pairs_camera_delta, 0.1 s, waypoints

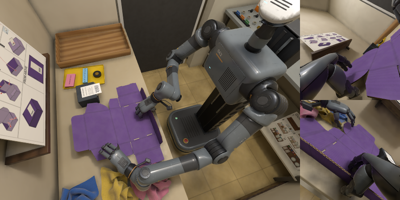R -21 83 912, -1 47 88, -94 29 -16, 55, tips 17 10 124, 27 84 124, 6 81 124, -15 78 121. L -201 264 766, -69 3 72, 46 79 41, 62, tips 17 -7 124, 27 -86 125, 6 -86 124, -16 -87 121. Base. Camera 857, 4 -49 -87

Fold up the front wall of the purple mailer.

R: position x=+0 y=+3 z=+7 rotation rx=+0.9 ry=+1.0 rz=-0.5 grip=-1 thumb thumb_x=+0 thumb_y=+0 thumb_z=+0 index index_x=+0 index_y=-1 index_z=+1 middle middle_x=+0 middle_y=+1 middle_z=+0 ring ring_x=+0 ring_y=+0 ring_z=+0 | L: position x=-21 y=-10 z=+12 rotation rx=-0.2 ry=+0.1 rz=-0.3 grip=+1 thumb thumb_x=+0 thumb_y=+0 thumb_z=+0 index index_x=+0 index_y=+0 index_z=+0 middle middle_x=+0 middle_y=+1 middle_z=+0 ring ring_x=+0 ring_y=+0 ring_z=+0 | base forward=+0 left=+0 turn_left=+0.0
